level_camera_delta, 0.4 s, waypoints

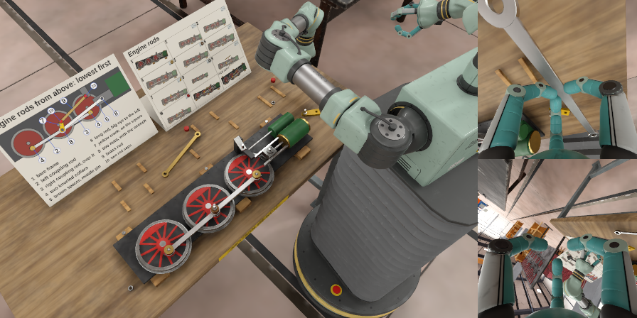R 545 860 1132, -69 57 44, -43 16 -89, 34, tips 0 -25 133, 22 13 133, -21 12 133. L 208 998 1011, -4 100 -3, 65 5 76, 10, tips 0 19 132, 4 -7 132, -9 -8 129. Base. Camera 1071, 0 84 54, 100 0 0

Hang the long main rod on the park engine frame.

R499500499500500500501t500501500i500500500m500500500 L441432365502447499490t500486491i486513484m511510490 B500500500
